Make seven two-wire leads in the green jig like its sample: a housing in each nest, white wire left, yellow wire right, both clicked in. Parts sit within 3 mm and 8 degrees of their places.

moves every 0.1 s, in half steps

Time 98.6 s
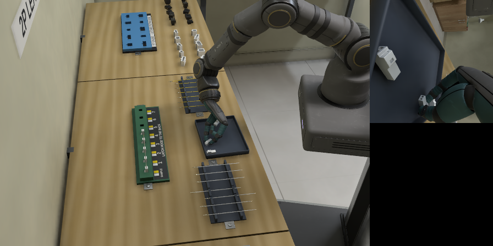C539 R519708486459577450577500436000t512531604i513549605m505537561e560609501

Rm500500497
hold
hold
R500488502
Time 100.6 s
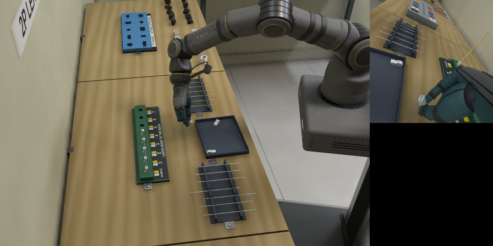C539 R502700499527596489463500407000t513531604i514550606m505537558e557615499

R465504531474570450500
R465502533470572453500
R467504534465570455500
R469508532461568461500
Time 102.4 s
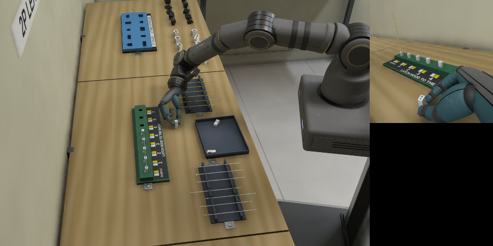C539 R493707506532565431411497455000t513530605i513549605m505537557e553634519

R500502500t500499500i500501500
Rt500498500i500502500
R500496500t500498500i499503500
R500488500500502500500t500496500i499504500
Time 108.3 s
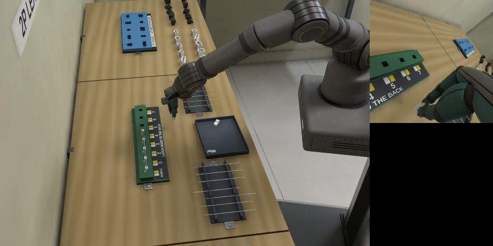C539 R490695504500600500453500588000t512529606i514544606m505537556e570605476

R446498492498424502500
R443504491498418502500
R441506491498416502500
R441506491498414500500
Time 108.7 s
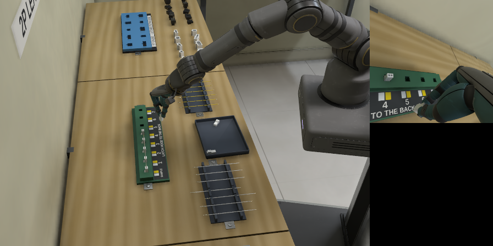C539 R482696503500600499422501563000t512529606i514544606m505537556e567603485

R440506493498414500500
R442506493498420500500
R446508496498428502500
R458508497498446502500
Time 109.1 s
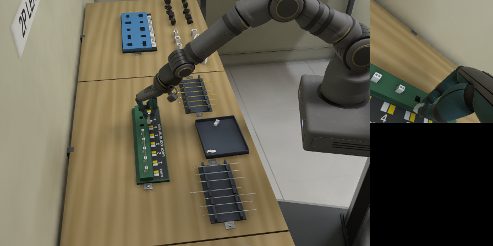C539 R471697501502600500401502513000t512529606i514544606m505537556e561606504

R472508500496464502500
Rt503512496m500501499
hold
hold
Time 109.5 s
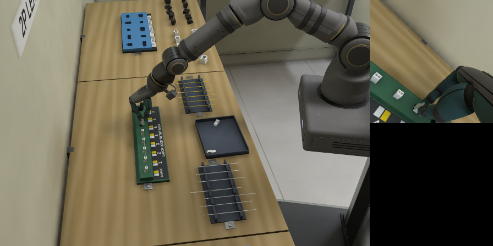C539 R467698501501600498400501497000t513530605i514544606m505538555e559610513

hold
R500500502
hold
hold
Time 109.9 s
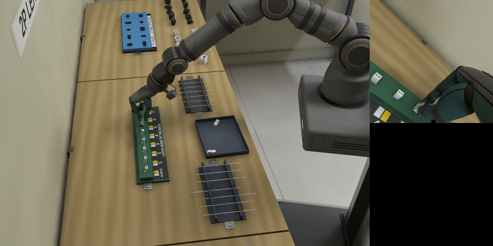C539 R467698501501600498400501498000t513530605i514544606m505538555e559610513

hold
hold
hold
R502498500
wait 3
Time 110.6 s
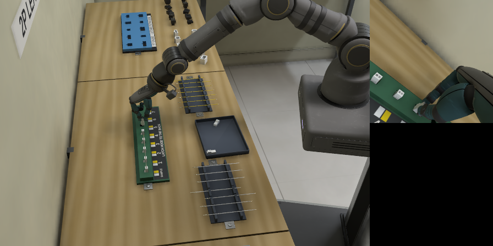C539 R468698501501600498400501498000t513530605i514545606m505538555e559610513

R500502500504494502500
R500502500506488502500
R498504502
R498504504
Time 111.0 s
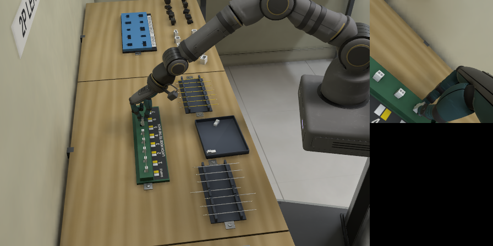C539 R467699501500600500400500493000t513530605i514545606m505538555e559610514

R496506504500498500500
R498506504
R500504502
R502502500
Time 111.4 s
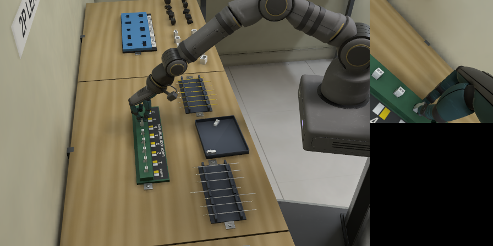C539 R467700501500600501400500492000t513530605i514545606m505538555e559611514

R502504500
R502506500
hold
hold
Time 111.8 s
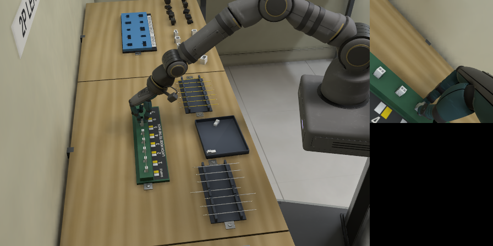C539 R467701501500600501400500492000t513530605i514545606m505538555e559612514

hold
hold
hold
R500502502
R500506502t501508498i501495499
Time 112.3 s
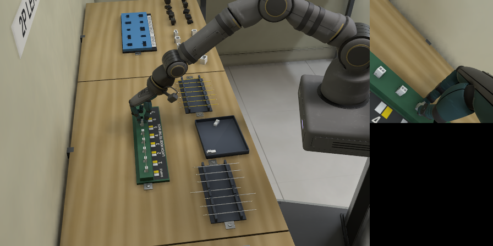C539 R467701501500600501400500492000t513530605i514545606m505538555e559612514

R500508500t500503500i500498500
R500508500t500499500i500501500
R500506500t500499500
Rt500498499i499502500
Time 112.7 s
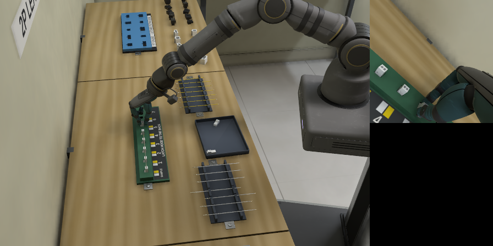C539 R467703501500600501400500492001t513528606i514545606m505538555e558613514

Rt500498499i499504500
Rt501496499i499509500m500500501
Rt500493499i498515499m500499504
Rt500496500i499509499m500500505
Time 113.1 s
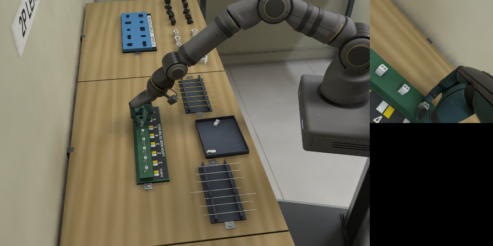C539 R467703501500600501400500492010t513523604i513555606m506537558e558613514

Rt499500500i500504499m500501503
Ri500499500m500500502
Rt500502500i500498500
R502496502m500500501
R504484502m500500502
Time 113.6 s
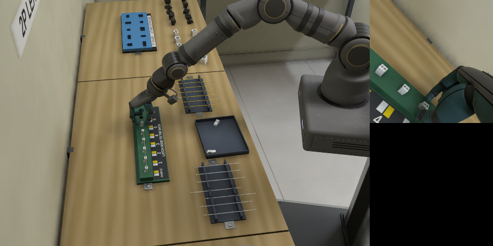C539 R467702501500600501400500492009t513524605i513555605m506537560e558613514

R512470501502502500500
R534466503506508500500
R562468503510516501500m500499501
R594480505514526501500
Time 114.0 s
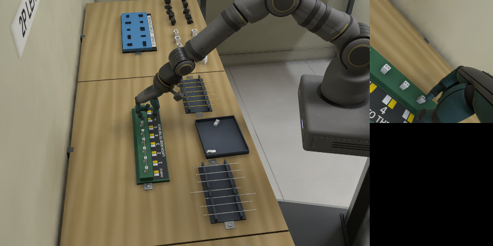C539 R472698501500600503400500496009t513524605i513555605m506537562e562605510

R616490509518534499500
R627496512520538500500
R631498512520538498500
R631498512522538498500
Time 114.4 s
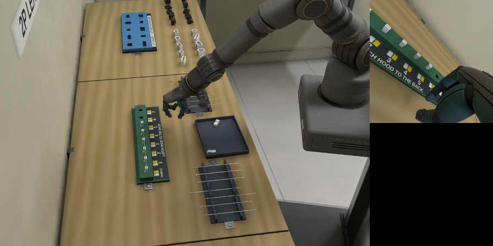C539 R496698503503599515402500518009t513524605i513555605m506536563e573596486

R631500512522538496500
R627500512521538494500
R619500512519536493500
R595500512514528495500
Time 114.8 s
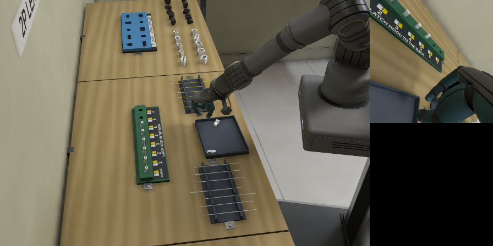C539 R517698505510596524408500539009t513524605i513555605m506536563e588596467

R567502509512520495500
R536502505
hold
hold
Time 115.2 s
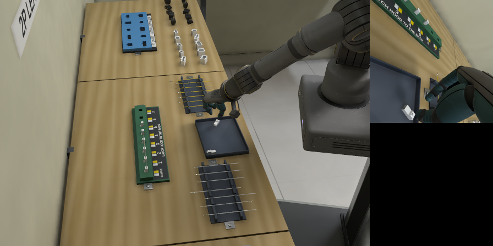C539 R524698506513595528410500545009t513524605i513555605m506536563e593597462

R500500502
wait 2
R503508508502500498500t500505500i501495500
R507518513506500496500
R509530519508500497500t500505500i501494500
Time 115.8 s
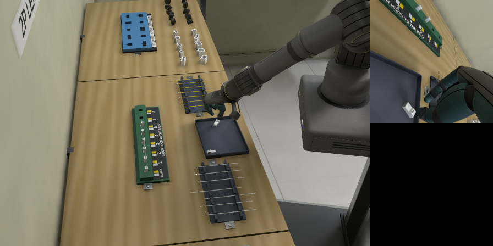C539 R525700507515594530411500545003t513528605i513551606m506536563e593598461

R511534519510500497500t500505500i500494500
R509532517t500505500i500494500
R505524510504500496500t500505500i501494500
R502516504t500505500
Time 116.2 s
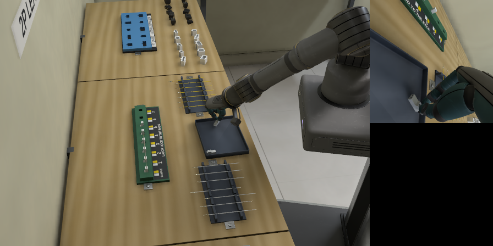C539 R526705509516593534410500545000t513533605i514544606m506536563e591604458

R500510500t500504499i501495499m500500499
R500504496t500506498i501494498m500500498
R501500490i500495498m500500498
R501496488m500500498
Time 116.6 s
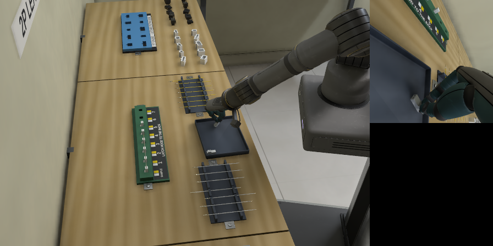C539 R526706508517593534410500545000t513534605i514543605m506536561e591605457

R499488490498500502500m500500498
R493466485492500505500t500501499i500498499m500500499
R488448479487500507500t500495500i499506500m500500501
R489454483t500491500i499510500m500500503
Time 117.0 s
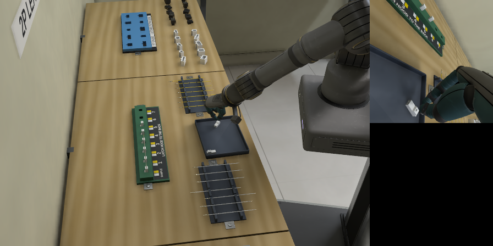C539 R525701505515594530410499545000t512533604i514544605m506536560e593600459

R493474491494500502500t500491500i499510500
hold
hold
hold
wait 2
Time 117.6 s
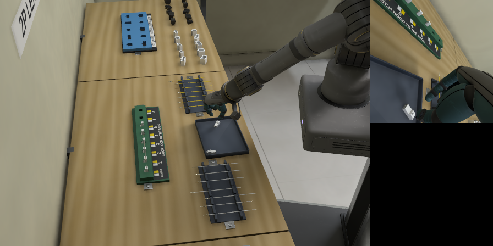C539 R524698504514595528410500545008t512524604i513554605m506536562e594597461

R502506504510502497500
R504516506521502490500e492530479
R505532508540502481500e483560463
R507544513550504474500e475582456
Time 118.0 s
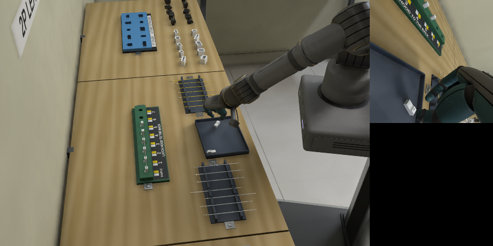C539 R525701505521589541411500546008t512524604i513554605m506536562e593602458

R505548512546504476500
R503542510533502483500t500502500i500498500
R502530506t500504499i500497499m500500499
R502518504t500502500i500498500m499500500
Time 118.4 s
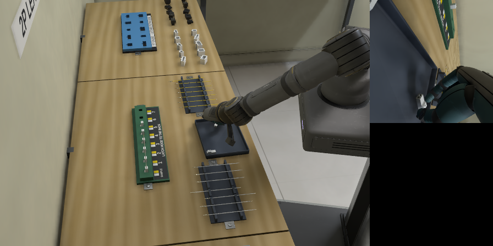C539 R526707507530577557412500547005t512527604i513552605m506536562e590614452

R502508502t500504500i500496500
R500502502500500500500
Rt500504500i500496500
Rt501504500i501495500
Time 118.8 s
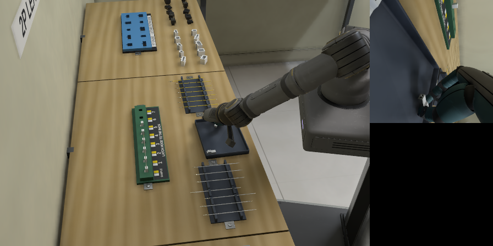C539 R526708507530577557412500547001t512529604i513550606m505536562e590615452

Rt501500500i500498500
Rt501503499i501496498m501500499
Rm501500498
Rt500506499i501495499m500500497
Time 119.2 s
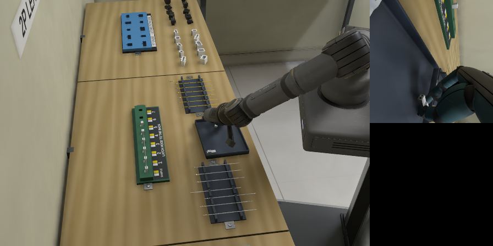C539 R526708507530577557412500547001t513529604i514549605m506536561e590615452

Rm500500497
hold
R500502502
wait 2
R500490502
R500476502498500500500
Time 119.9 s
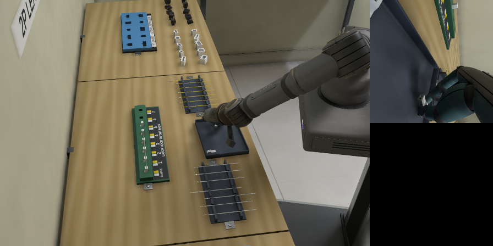C539 R526708507530577557412500547000t512530605i513548606m505536559e590615452

R494458502492496503500
R488452499481490509500
R474460494463478515500
R462476493446468522500
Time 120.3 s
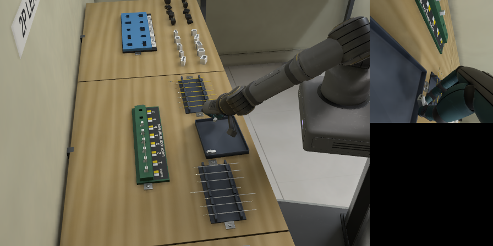C539 R524701506523583551409500542000t512530605i514549606m505536558e592607455

R455490490432460523500
R450498492424458522500
R447498490420456518500t502505498m500500499e426426651
R443496491419456514500e418448670
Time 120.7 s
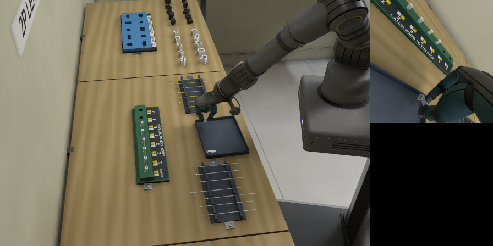C539 R515701503504599515402501519000t512530605i514549606m505536558e585594472

R439494487417456509500e419482666
R439496487415456503500e416518644
R441498487416456495500e413554615
R443504489417454489500e408586593
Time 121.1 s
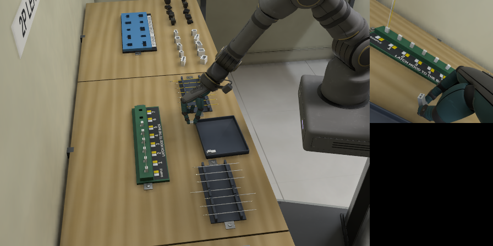C539 R504700499502595468400499492000t513530604i514549606m505536558e571594497

R445510490419456484500
R449518490425458480500
R460528493441466481500
R472538496459476485500
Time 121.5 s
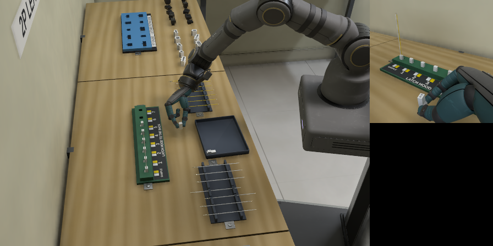C539 R496701496522572434405500468000t513530604i514549606m505536558e557614510

R486536497
R494528498490496497500
hold
hold
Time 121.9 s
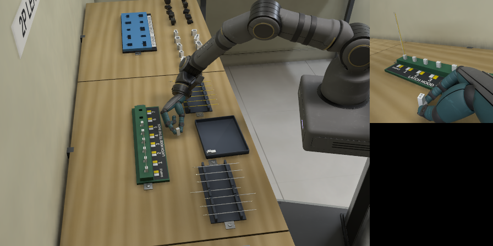C539 R494706495529564429407500463000t513530604i514549606m505536558e554624514

R500502502
hold
Rt500504499i501495498
hold
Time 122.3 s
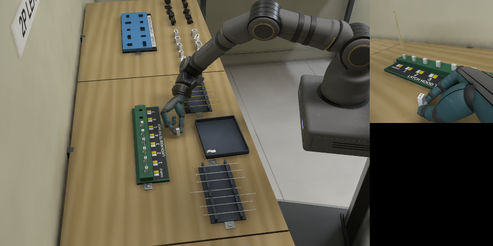C539 R494707495528564429407500463000t513530604i514549606m505536558e554624514

hold
hold
R500502500498500504500
R502504502494500506500
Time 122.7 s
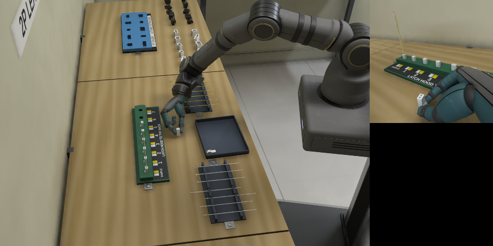C539 R494707495528564429407500463000t513530605i514548605m505536558e554624514

R502506502491500509500
R502506502491500509500t500504499i500497499
R502506500t500501500i500499500
Rt500499500i500501500
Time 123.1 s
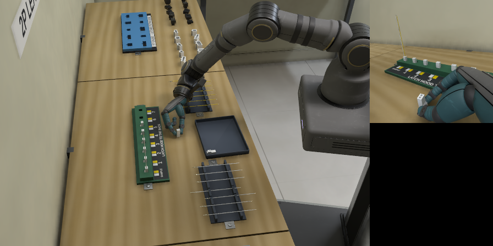C539 R494708495525563426407494463000t513530605i514548605m505536558e554626516

Rt500499500i500501500
Rt500498500i500502500
R500496500t500497500i500503500
R500490500502502500500t500496500i500504500
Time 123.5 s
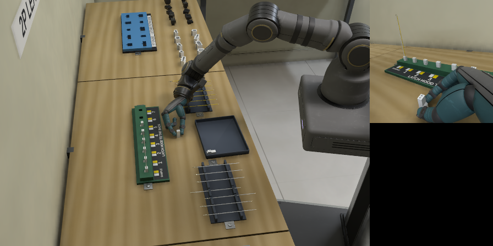C539 R495708495525562426407493463004t513527605i514551606m505536558e554626516

R500480500506512502500i499504500m500500502
R502474500512524503500
R504474498524546506500
R506480496534564505500m500500502
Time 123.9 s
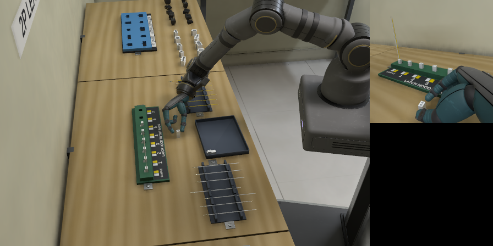C539 R494705495514567427403493475009t513524605i513555606m506536559e556617513

R508488495542576501500
R511492493544582496500m500500502e555408420
R511496493545582488500m500500502e556428400
R510498495543584483500e556454374
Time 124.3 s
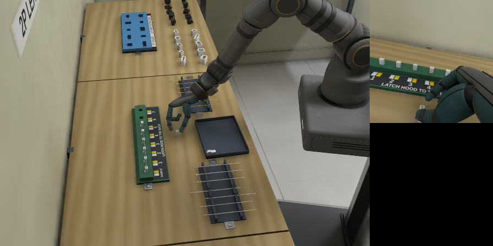C539 R494703495487582444401494514009t513524605i513555606m506536561e565601501

R508500495542584477500e560484350
R507500493538584473500
R503496488534584471500
R497492484531584468500
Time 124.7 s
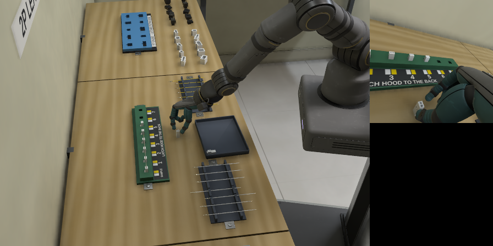C539 R496705495481596478423500563009t513524605i513555606m506536562e574601475

R491490483527580468500
R491492485523574468500
R493496489518560471500
R496498496512544479500
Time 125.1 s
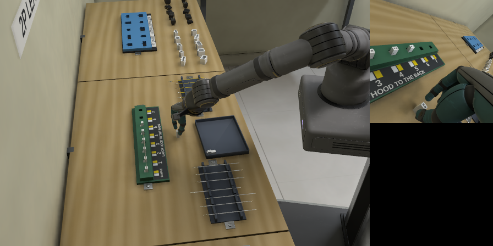C539 R495704493495600497457501590009t513524605i513555606m506536562e577616460

R500498500507524487500
hold
hold
hold
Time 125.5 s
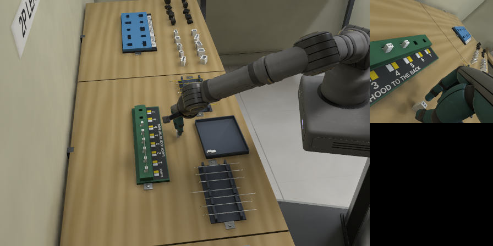C539 R496704493500600500467500595009t513524605i513555606m506536562e575619460

hold
hold
hold
R498500504
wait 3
R500502502500508500500
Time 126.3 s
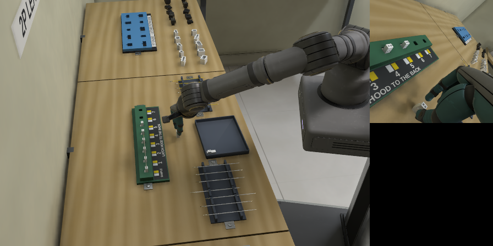C539 R495704493500600500467500595009t513524605i513555606m506536562e575619460

R500504502500516500500t500501500i500498500
R500506502500520500500t500505499i500494499m500500499
R500506502500520500500t500503500i500497500m499500500
R500504504500514500500i500499500
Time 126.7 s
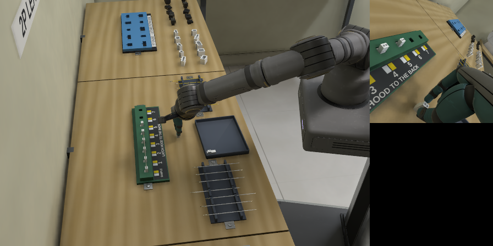C539 R495705493500600500478500598004t513527604i513551605m505536562e574622461

hold
hold
Rt500503500i501497500
Rt500506500i501494500
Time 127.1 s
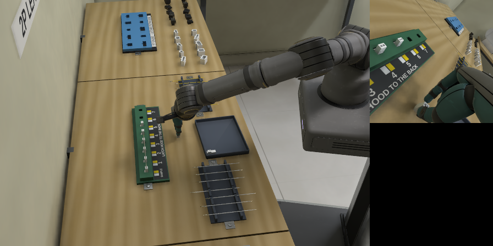C539 R495705494500600500480500598003t513528605i513551606m505536562e573623461

hold
Rt499506500i500494500m501500500
Rt500503499i500496499
Rt501505498i501495498m500500498
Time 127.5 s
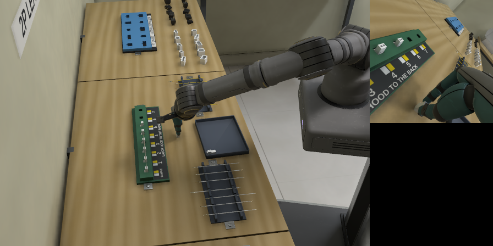C539 R495705494500600500480500598000t512531605i513547606m505536562e573623461

Rm500500497
hold
Rm500500498
hold
Rm500500498
hold
